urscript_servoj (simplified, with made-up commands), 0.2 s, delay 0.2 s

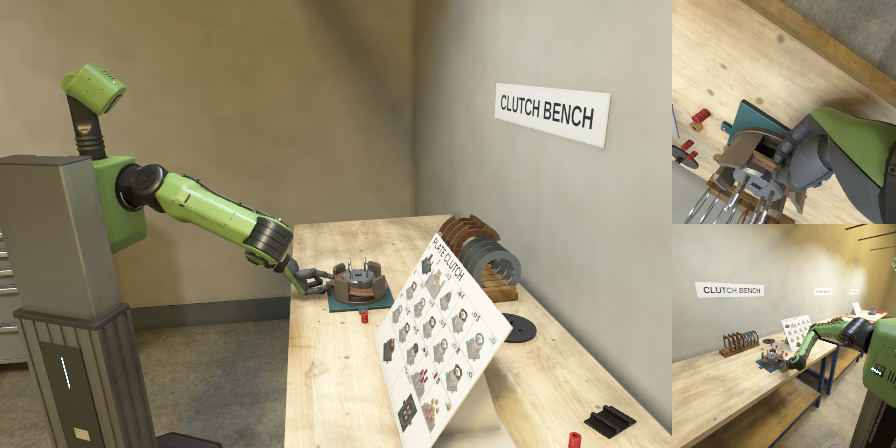R joints -41 72 129 -96 -62, 283 -542 54, 32 -95 6, -1 -7 -100, 0, tips 16 39 124, 24 54 125, 8 53 125, -11 43 55. Torso joints 682. Base. Camera -907 -992 646, 89 32 -32, 32 -95 -5
servoj([-0.7129, 1.2606, 2.2513, -1.6734, -1.0799])
rq_move(255)
set_thumb([0.016, 0.039, 0.124])
set_index([0.024, 0.054, 0.125])
set_middle([0.008, 0.053, 0.125])
set_ring([-0.011, 0.043, 0.055])
set_torso([0.682])
set_base([0.000, 0.000, 0.0000])

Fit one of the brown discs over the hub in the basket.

servoj([-0.7114, 1.2637, 2.2511, -1.6751, -1.0792])
rq_move(241)
set_thumb([0.016, 0.036, 0.124])
set_index([0.024, 0.058, 0.126])
set_middle([0.008, 0.057, 0.125])
set_base([0.000, 0.000, -0.0004])
